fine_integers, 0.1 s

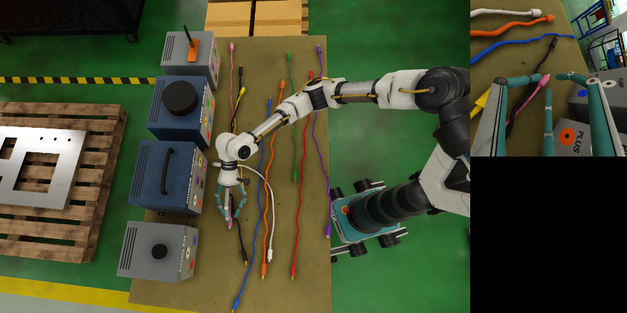R 652 -131 42, 28 74 -61, 92 -2 39, 34, tips 0 -23 199, 20 11 200, -20 11 199. Base. Camera 541 16 1089, 2 -34 -94, -96 27 -12
65170,-13114,4241,-16780,-19649,-11928,3391,0,-2336,19940,2039,1131,19951,-2041,1143,19924,0,0,0

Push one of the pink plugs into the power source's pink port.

66760,-12568,2640,-16987,-19358,-12212,3434,0,-2355,19945,2023,1179,19944,-2069,1151,19931,-1,10,-1
